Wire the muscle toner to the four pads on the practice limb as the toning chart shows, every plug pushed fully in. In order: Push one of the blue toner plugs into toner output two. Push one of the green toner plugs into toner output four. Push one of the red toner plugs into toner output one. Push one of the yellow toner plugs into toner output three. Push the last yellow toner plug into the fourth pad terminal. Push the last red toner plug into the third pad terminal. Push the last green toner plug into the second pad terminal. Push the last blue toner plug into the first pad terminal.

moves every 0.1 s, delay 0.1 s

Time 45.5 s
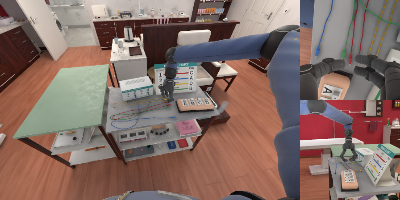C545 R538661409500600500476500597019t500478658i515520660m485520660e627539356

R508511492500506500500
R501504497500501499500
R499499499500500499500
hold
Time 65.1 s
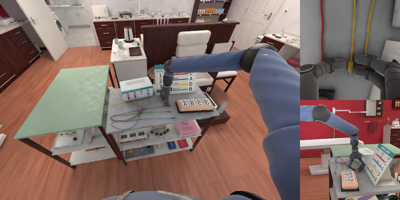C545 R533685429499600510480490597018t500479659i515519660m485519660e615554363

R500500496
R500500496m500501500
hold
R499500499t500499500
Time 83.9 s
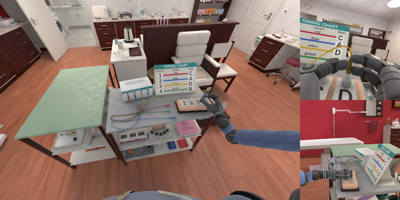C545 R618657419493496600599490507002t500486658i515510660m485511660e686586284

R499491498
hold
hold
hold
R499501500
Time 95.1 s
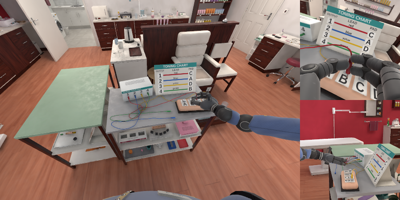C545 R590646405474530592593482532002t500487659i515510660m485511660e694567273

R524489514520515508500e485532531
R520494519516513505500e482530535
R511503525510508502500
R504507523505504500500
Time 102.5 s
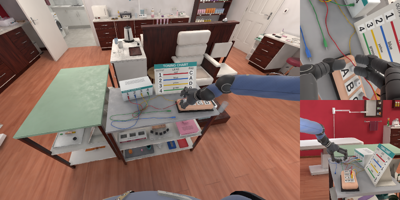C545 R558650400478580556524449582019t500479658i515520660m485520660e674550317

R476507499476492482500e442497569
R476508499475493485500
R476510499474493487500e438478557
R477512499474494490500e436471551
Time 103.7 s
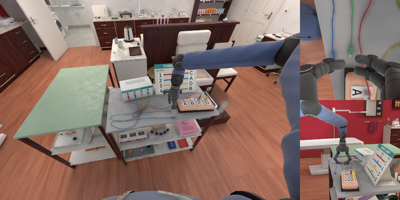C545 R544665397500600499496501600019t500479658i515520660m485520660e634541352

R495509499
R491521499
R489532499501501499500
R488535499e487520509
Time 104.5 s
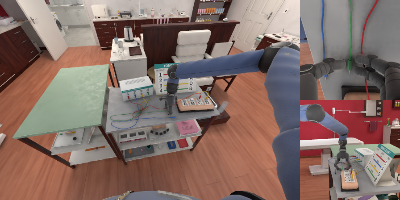C545 R539682397501600500497500600019t500479658i515520660m485520660e628551357

R499503499
hold
hold
hold
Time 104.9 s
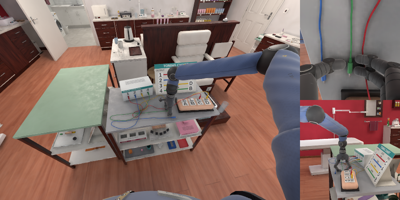C545 R539684397501600500497500600019t500479658i515520660m485520660e628552357

R499499499t500505501i500495500m500495500
R499500500
Rt500505500i500495500m500495500
R499499500t500504500i500495500m500495500
Rt500503500i500495500m500495500
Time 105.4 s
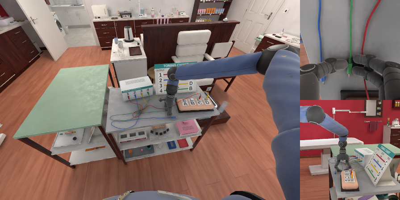C545 R538684398501600500497500600009t500484659i515515660m485515660e627553357

Rt500503500i500495500m500494500
Rt500499499i500499500m500499499
Rt500504497i500497498m500496497
Rt500508495i500494496m500493496
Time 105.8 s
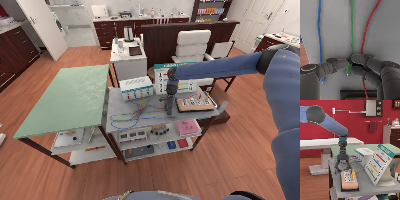C545 R538684398501600500497500600006t500484659i515512661m485513661e627553357

R500498500t500511494i500492495m500491495
R499493500500498500500i500492496
R500486498500493500500t500508496i500494497m500493497
R504476495502484500500
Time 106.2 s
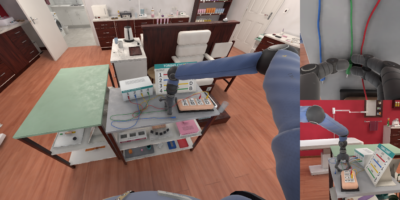C545 R538683398500600500495500600002t500487658i515511660m485512660e628551357

R509468493505479500500e520473488
R516467490512494503500t500506497i500495498m500494497e536473476
R521472488519514507500e553488463
R524477488520523512500t500507496i500494497m500493496e562503453
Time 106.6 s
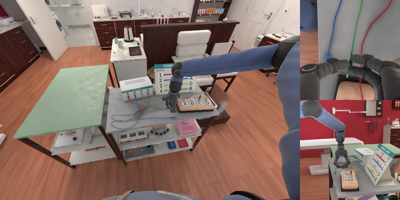C545 R544671395497599513481486597003t500487658i515511660m485512660e643542347

R523479491518523515500t500505497i500496498m500495497
R522481493516521517500t500503499i500497499m500496499
R521483495514519518500
R520484497513517519500
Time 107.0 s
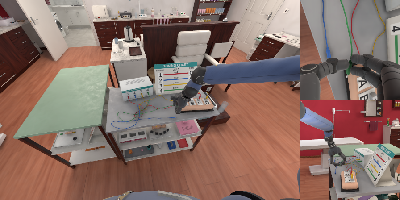C545 R552663393486591538515464592003t500486659i515511660m485512660e661545331

R521485498513516520500t500504497
R522485500513516521500t500505497i500496498m500495497e547524428
R524486501513516522500e540521428
R524487503514515523500t500506497i500495498
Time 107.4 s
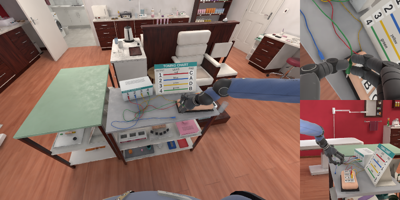C545 R562656394473575560552458575003t500486659i515511660m485511661e685556298

R524487505514515523500
R524486507515514523500t500507496i500495497m500494497
R523487508516514522500
R522487509516514520500i500494496m500493496
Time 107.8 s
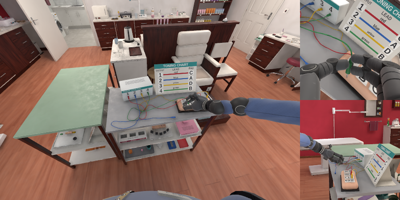C545 R572649397468552579579468553002t500486659i515511661m485511661e693564278

R520487511517513519500t500508495
R519488513518513517500
R518489513519514514500e489530520
R515489516519515512500t500509495i500493496m500492496e483535532
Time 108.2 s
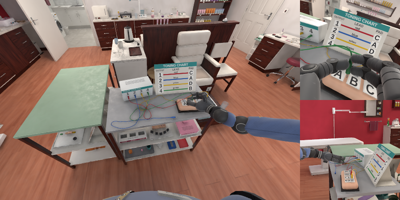C545 R581644403475526593594482530002t500487659i515510660m485511660e691573279

R513489519520515510500
R509496523516513507500t500510494i500492495m500491495
R505505527510508503500
R500506522506504501500
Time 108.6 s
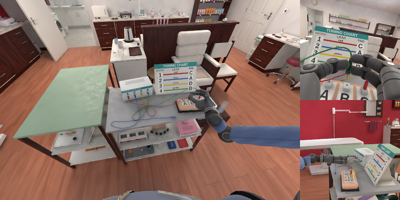C545 R587641412490502599599491510002t500487659i515510660m485511660e684586292

R498503510
hold
hold
hold
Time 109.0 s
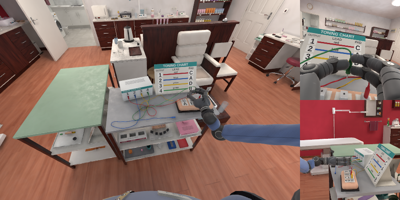C545 R587642416492499600599491508002t500487659i515510660m485511660e682589294

R499499500
hold
R499502499500501499500
R498507499501501498500e496504506
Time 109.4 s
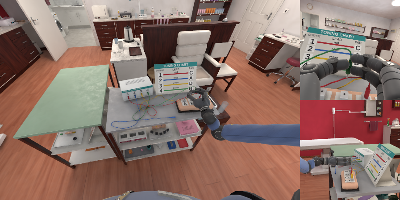C545 R587642416492499600599491508002t500487659i515510660m485511660e681589294

R498512499502500497500
R498515500502500496500
R498516499502500496500
R499515499
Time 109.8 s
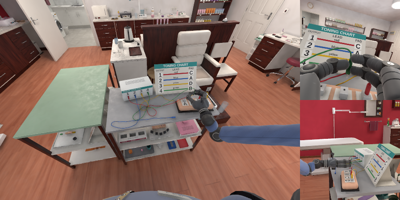C545 R587648416492497600599486507002t500487659i515510660m485511660e678593297

R499512498
R499510498
R499508499e497503504
R499507499
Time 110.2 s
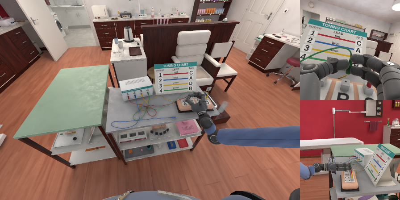C545 R587654416492496600599485507002t500487659i515510660m485511660e677596299

R498505499
R499505499
R499503499
R499502499
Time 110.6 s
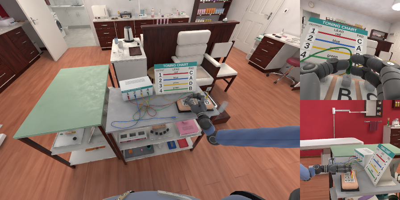C545 R587657416492496600599485507002t500487659i515510660m485511660e676598299

hold
hold
hold
hold
R499502498t500513492i500489494m500488494
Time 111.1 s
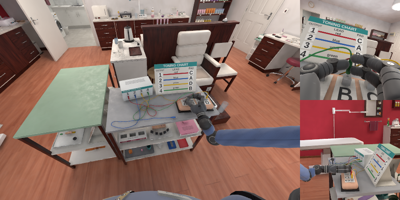C545 R587657417492496600599485507002t500487659i515510660m485511660e676598299

R499504498t500514491m500487493
R499505498i500488493
R499506498t500515491
R500508498
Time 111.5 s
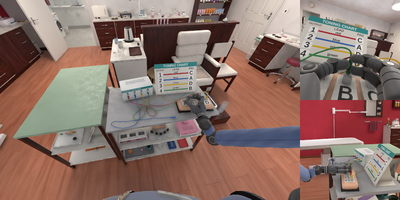C545 R587658417493496600599485507001t500487659i515510660m485511660e675599300

R500509498
hold
hold
R499504499
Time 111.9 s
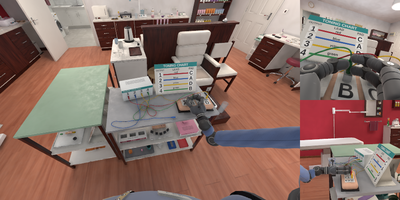C545 R587660417493496600599485507002t500487659i515511660m485511660e675599300

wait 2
R499502499t500513492i500489494m500489494
R499499499t500505495i500497496m500496496
Rt500495499i500506499m500505499
R499499497t500492501i500509500m500508500
R499499491t500491501i500509501m500509501
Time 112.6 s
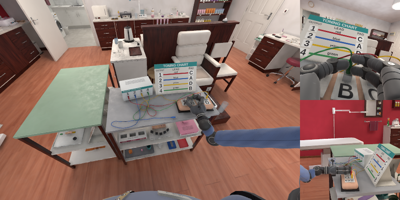C545 R587659417493496600599485507003t500486658i515512659m485512660e675599300

R499498483500500499500i500505501m500506501e506504485
R495495473499497497500t500498499m500502500
R490491467497492494500e517481479
R485488473494487489500t500501500e522463480
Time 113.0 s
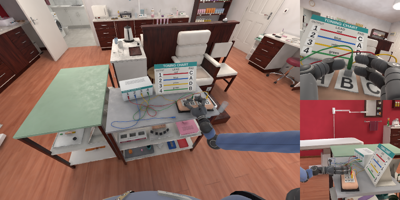C545 R586659408489498599598482510020t500478659i515520660m485520660e680597292

R483487483491484485500e524453478
R480488487489483480500
R478488486487482477500
R479490485486484476500
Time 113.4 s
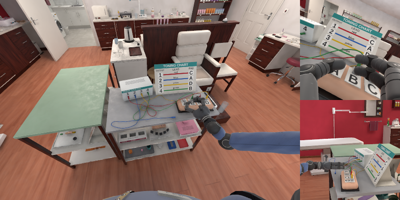C545 R578655401470516594586461533019t500479659i515520660m485520660e689579283

R480492486486486476500
R481494488486487476500
R482496490486489477500
R484497491487491479500e498475514
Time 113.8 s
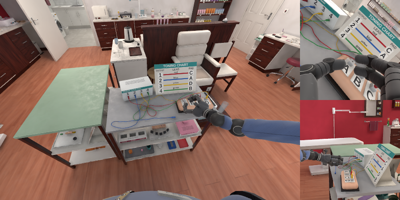C545 R569653395464543583561444556019t500479659i515520660m485520660e692567280

R483497491487491480500e493475526
R485498492486492481500
R485499492485493481500
R486499493485493482500
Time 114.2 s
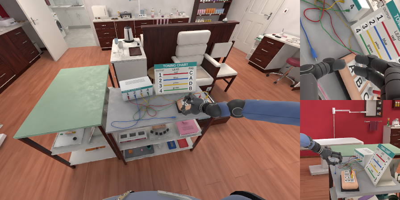C545 R563654391470566569536441572019t500479659i515520660m485520660e687558294

R485500494483493482500
R485501494482494482500e457465571
R485501494480494482500e450462570
R485502494477493482500e445465567
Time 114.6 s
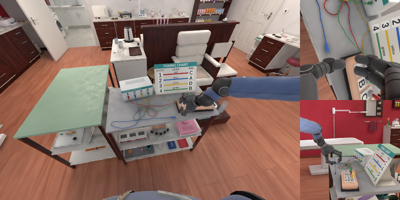C545 R557656387482585549514452587019t500479659i515520660m485520660e671545320

R485503494474493484500e443470561
R484504494472493487500e443478554
R485508494474494490500e450489544
R488515495481496494500e464501531
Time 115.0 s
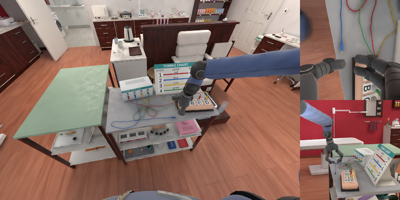C545 R552659383496599514497486599019t500479659i515520660m485520660e649536341

R492518496489498497500
R496510498495499499500
R498502499
hold
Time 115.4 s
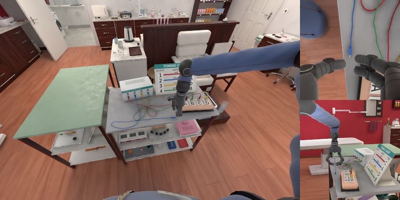C545 R550665381500600500493500600019t500479659i515520660m485520660e643538346

hold
hold
R499499499
hold
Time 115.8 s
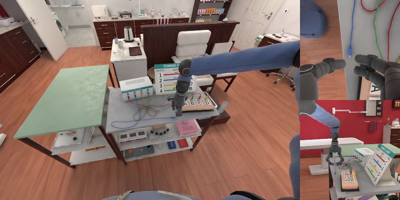C545 R550665381500600500493500600019t500479659i515520660m485520660e643538346

hold
hold
R499499499
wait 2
R496510498
R492522498
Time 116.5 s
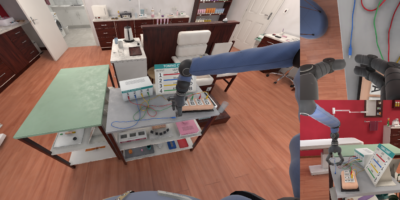C545 R550666382500600500493500600019t500479659i515520660m485520660e643539346

R490533498e490521509
R490537499e489524509
R492532498e491521507
R496521498
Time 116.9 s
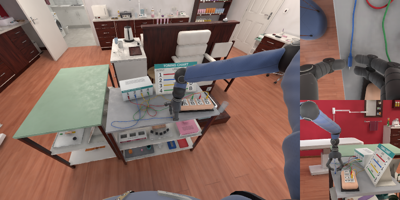C545 R546681381501600499493501600019t500479659i515520660m485520660e638548351

R498511499
R499507498
R499503499
hold
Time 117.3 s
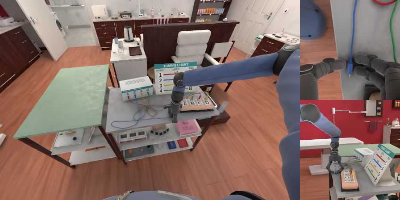C545 R545685381500600500493500600018t500479659i515520660m485520660e637550351

hold
R499500499t500504500i500495500m500495500
R499498500
R499497501t500504500
Rt500503500i500495500m500496500
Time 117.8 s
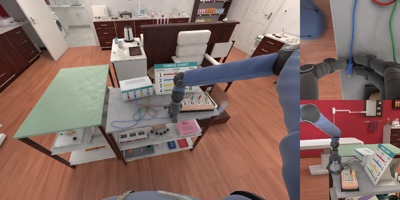C545 R545685381500600500493500600011t500482658i515516660m485516660e637550351

Rt500503500i500495500m500496500
R499498499t500503500m500496500
Rt500499500i500495500m500499500
Rt500501499i500499499m500499499
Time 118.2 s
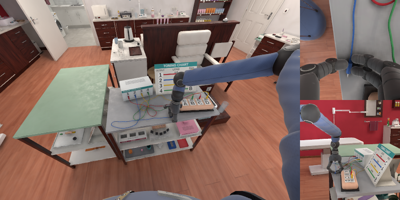C545 R545684381500600500493500600006t500485659i515512660m485513660e637550351

Rt500503498i500498499m500497499
R499498499
R499493499501498500500i500498499
R500487500501494500500t500503499
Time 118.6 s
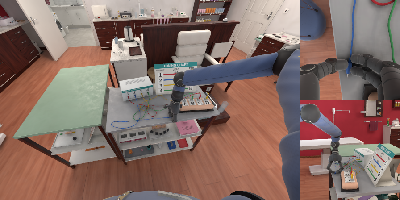C545 R545684381500600500493500600004t500485658i515511660m485512660e637550351

R502477501502484500500t500503499
R504469503505479500500i500497499m500497499e511478491
R508467505514496503500t500504498e530483477
R511470507521518509500t500505498i500496498m500496498e544494465
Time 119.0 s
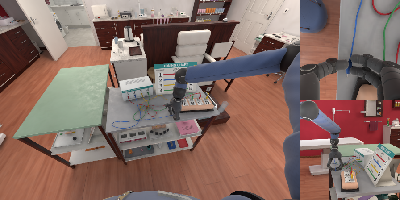C545 R547674383499600507472493596003t500485658i515510660m485512660e644542346

R514474508522527515500e553502455
R514477509521527519500t500506497i500495498m500495498e555512449
R513480509519525522500e557521441
R513482509516523523500t500507496i500494497m500494497
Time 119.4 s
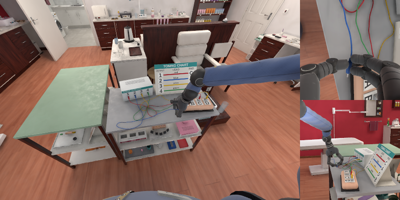C545 R552664388485591539514463592003t500486659i515510660m485511660e665545327

R513482510515521524500
R514483511515519525500
R515484511515518526500t500509495i500493496m500493496
R515485511515517525500e531529441
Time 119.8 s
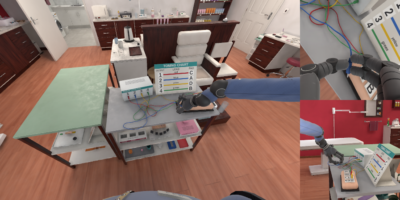C545 R557656394472573563554458573003t500486659i515510660m485511660e683557302

R515487511515515524500e521527452
R514488511515514523500t500510494i500492495m500492496e515525463
R513488510515513521500
R512487510515513519500
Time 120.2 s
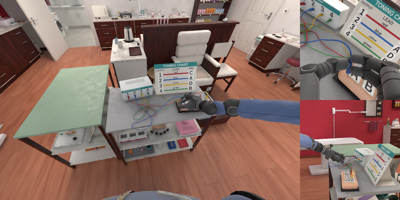C545 R563650400468549581580469551002t500486659i515510660m485511660e688567289

R511489509516513517500
R510488509517513515500
R510488509517514514500
R509489510518514512500
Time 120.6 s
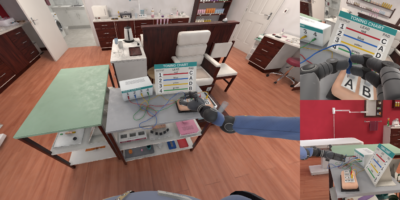C545 R567644405475525594594482530002t500486659i515510660m485511660e685580291

R509489511519515510500e471550531
R507496516515513507500
R502505522510509503500
R500507518
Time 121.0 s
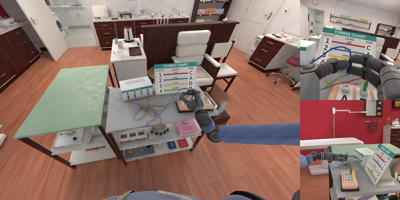C545 R572641411490503599599490510002t500486659i515510660m485511660e676595302

R498504507
R498500501501501501500
R498499499
hold
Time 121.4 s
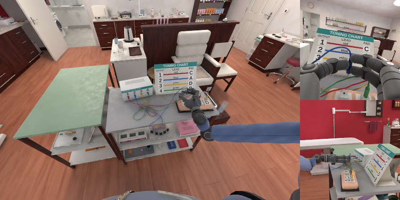C545 R572642415493500600599491507002t500486659i515510660m485511660e674597304

hold
hold
hold
R499503499501500500500
R499509499501500501500
